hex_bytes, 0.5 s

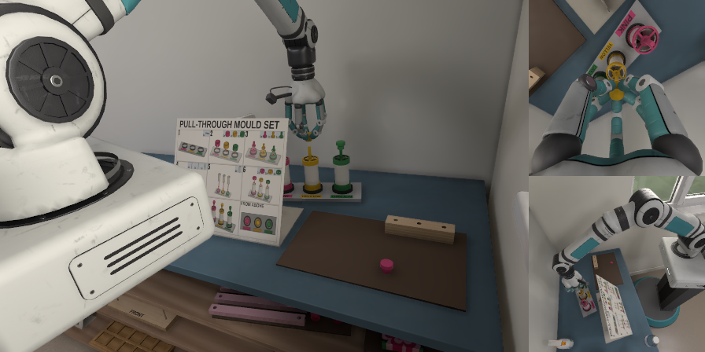R 80 305 892, 0 100 0, 49 0 87, 18, tips 0 -17 145, 16 -5 145, 11 14 146, -11 14 145, -16 -6 146. Base. Camera 495, -6 42 90, 99 13 0

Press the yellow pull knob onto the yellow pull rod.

7FC7EF8D4800800800FAA80080080080080080080080080080080080080C7F67FE800800800
